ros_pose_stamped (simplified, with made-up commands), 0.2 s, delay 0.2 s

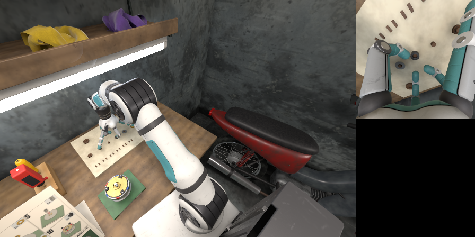R 669 114 48, 0 0 -100, 98 20 0, 41, tips 0 -32 134, 113 -36 129, 16 21 132, -16 22 133, -109 -36 133. Base. Camera 7 138 730, 56 -43 -71, -61 -79 0
pose: {position: {x: 0.6687, y: 0.1142, z: 0.0483}, orientation: {x: 0.633, y: 0.774, z: -0.002, w: 0.001}}
gripper: {position: 0.0413}
thumb: {thumb_x: 0.0000, thumb_y: -0.0324, thumb_z: 0.1344}
index: {index_x: 0.1132, index_y: -0.0364, index_z: 0.1289}
middle: {middle_x: 0.0159, middle_y: 0.0214, middle_z: 0.1324}
ring: {ring_x: -0.0157, ring_y: 0.0218, ring_z: 0.1327}
little: {little_x: -0.1088, little_y: -0.0355, little_z: 0.1328}
base: {forward: 0.0000, left: 0.0000, turn_left: 0.000}

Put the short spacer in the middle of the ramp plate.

pose: {position: {x: 0.6685, y: 0.1143, z: 0.0482}, orientation: {x: 0.633, y: 0.774, z: -0.001, w: 0.001}}
gripper: {position: 0.0310}
thumb: {thumb_x: 0.0000, thumb_y: -0.0223, thumb_z: 0.1298}
index: {index_x: 0.1112, index_y: -0.0364, index_z: 0.1310}
middle: {middle_x: 0.0127, middle_y: 0.0170, middle_z: 0.1304}
ring: {ring_x: -0.0121, ring_y: 0.0170, ring_z: 0.1304}
little: {little_x: -0.1108, little_y: -0.0365, little_z: 0.1308}
